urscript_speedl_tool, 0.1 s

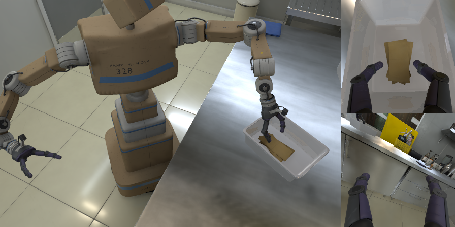R -509 976 547, 88 7 -47, -40 -42 -81, 126, tips 0 -74 146, 0 74 147. L 459 937 680, 34 83 -44, -79 0 -61, 69, tips 0 43 146, 0 -43 146. Camera 1809, 0 76 65, 100 -1 0

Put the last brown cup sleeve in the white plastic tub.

speedl(in_tool([0.000, 0.000, 0.001, 0.00, 0.00, 0.00]), a=5) # right
rq_move(0) # right
set_thumb([0.000, 0.000, 0.000]) # right
set_index([0.000, 0.000, 0.000]) # right
speedl(in_tool([-0.019, 0.006, -0.218, -0.02, 0.20, -0.02]), a=5) # left
rq_move(96) # left
set_thumb([0.000, 0.000, 0.000]) # left
set_index([0.000, 0.000, 0.000]) # left
